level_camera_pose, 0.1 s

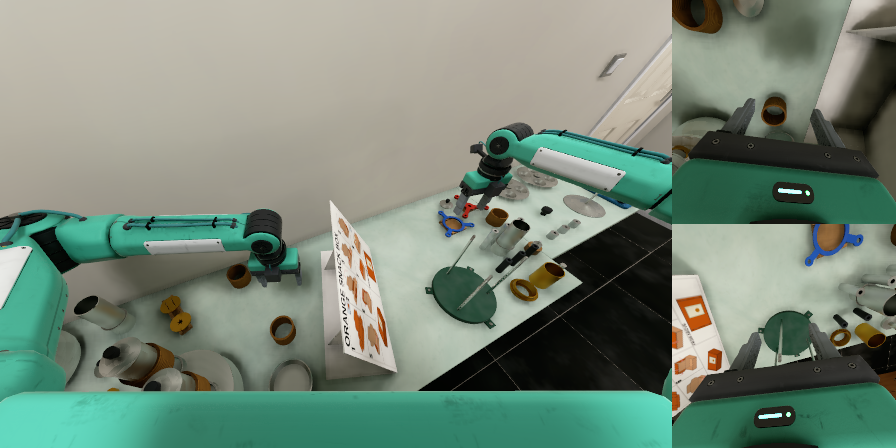R 400 459 491, 0 100 -1, 97 1 25, 71. L -148 553 300, 0 100 1, 100 0 6, 83. Base. Head 0 47. Camera 721, 0 73 68, 100 0 0
R600615373500600499597501525071 L463638325500600501600500506083 B500500500 E500500

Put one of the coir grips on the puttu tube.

R613618375500600499598500522071 L463643317500600500600500506083
